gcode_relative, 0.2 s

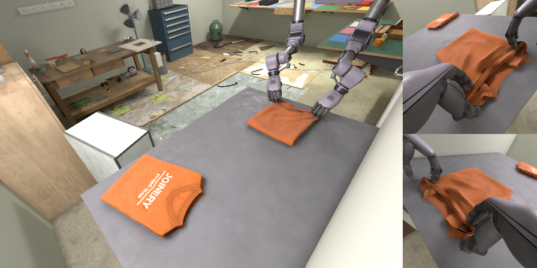R 484 -134 45, -23 26 -94, 96 21 -18, 44, tips 15 17 124, 23 77 126, 5 76 125, -13 76 122, -34 77 109. L 535 89 42, -28 -14 -95, -85 50 17, 44, tips 15 -18 125, 23 -76 125, 5 -77 126, -13 -77 121, -34 -77 109. Base. Camera 1616 99 696, -61 -47 -64, -54 84 -10

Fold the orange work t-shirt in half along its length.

T1 G91 G1 X0.0 Y0.0 Z0.0 A0.0 B0.0 C0.0 S43.8
T2 G91 G1 X0.0 Y0.0 Z0.0 A0.0 B0.0 C0.0 S44.0
M100 (base) -4.2 1.2 0.0
